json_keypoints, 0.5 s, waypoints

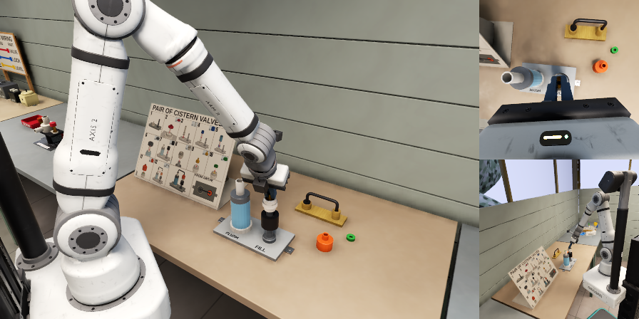R 497 23 174, 36 29 -89, 61 -79 -1, 7. Base. Camera 97 -591 679, 40 78 -48, 88 -46 -3
{"arm": {"points": [453.7, -12.3, 280.7, 488.9, 33.2, 174.6, 505.4, 11.9, 174.3]}, "base": [0.0, 0.0, 0.000]}

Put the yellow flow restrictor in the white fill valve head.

{"arm": {"points": [452.7, -11.0, 280.7, 485.1, 38.5, 174.5, 509.2, 6.7, 174.5]}, "base": [-0.5, 0.0, 0.000]}
